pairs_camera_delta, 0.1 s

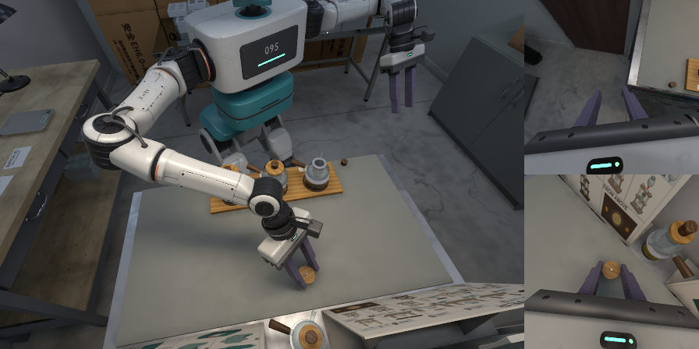R 110 242 586, 39 77 50, -66 62 -44, 42. L 451 -219 774, 26 86 44, -88 40 -26, 49. Base. Camera 648, -4 -61 -79

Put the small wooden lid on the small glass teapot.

R: position x=+0 y=-4 z=+0 rotation rx=+0.0 ry=-0.2 rz=-0.2 grip=-3 | base forward=+0 left=+0 turn_left=+0.0
